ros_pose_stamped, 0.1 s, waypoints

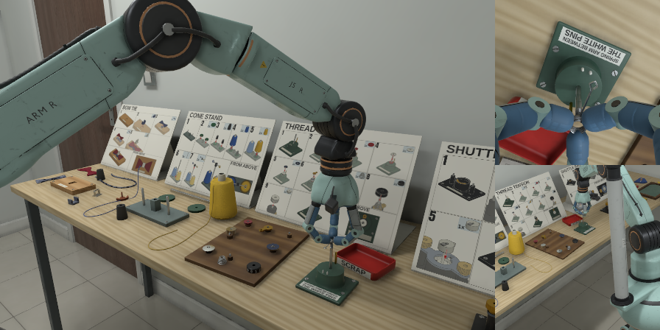R 577 -164 97, -1 0 -100, -5 100 0, 10, tips 0 -12 132, 11 6 132, -11 7 132. Camera 20 -565 459, 62 74 -28, 76 -65 -2
pose: {position: {x: 0.5766, y: -0.1635, z: 0.0967}, orientation: {x: 0.027, y: -1.000, z: 0.001, w: 0.003}}
gripper: {position: 0.0095}
thumb: {thumb_x: 0.0000, thumb_y: -0.0123, thumb_z: 0.1319}
index: {index_x: 0.0111, index_y: 0.0063, index_z: 0.1319}
middle: {middle_x: -0.0114, middle_y: 0.0067, middle_z: 0.1320}

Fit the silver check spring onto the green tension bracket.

pose: {position: {x: 0.5765, y: -0.1633, z: 0.0876}, orientation: {x: 0.019, y: -1.000, z: 0.001, w: 0.006}}
gripper: {position: 0.0000}
thumb: {thumb_x: 0.0000, thumb_y: -0.0110, thumb_z: 0.1308}
index: {index_x: 0.0085, index_y: 0.0053, index_z: 0.1302}
middle: {middle_x: -0.0078, middle_y: 0.0048, middle_z: 0.1296}
